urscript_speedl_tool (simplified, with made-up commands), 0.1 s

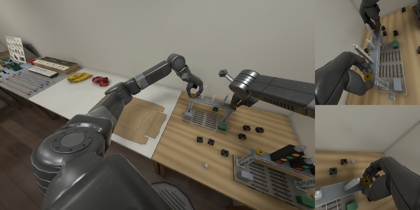R 379 420 380, 0 100 8, 91 -3 41, 17, tips 15 31 124, 23 64 125, 6 62 124, -10 43 56, -22 42 51. L 187 419 467, 4 100 -7, -100 3 -8, 16, tips 15 -32 124, 23 -61 124, 7 -64 125, -10 -43 56, -22 -42 51. Base. Head 40 43. Camera 588, -3 73 69, 100 4 0

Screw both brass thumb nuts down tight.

right: speedl(in_tool([-0.005, 0.009, -0.001, 0.10, 0.04, -1.46]), a=5)
right: rq_move(219)
right: set_thumb([-0.029, -0.071, 0.021])
right: set_index([0.009, 0.049, 0.010])
right: set_middle([0.000, 0.029, 0.010])
right: set_ring([0.000, 0.000, 0.000])
right: set_little([0.000, 0.000, 0.000])
left: speedl(in_tool([-0.002, -0.003, -0.012, 0.09, -0.02, -1.38]), a=5)
left: rq_move(224)
left: set_thumb([0.000, 0.111, 0.030])
left: set_index([0.001, -0.050, 0.010])
left: set_middle([0.000, -0.060, 0.020])
left: set_ring([0.000, 0.000, 0.000])
left: set_little([0.000, 0.000, 0.000])
set_base([0.000, 0.000, 0.00])
set_head([0.00, 0.00])
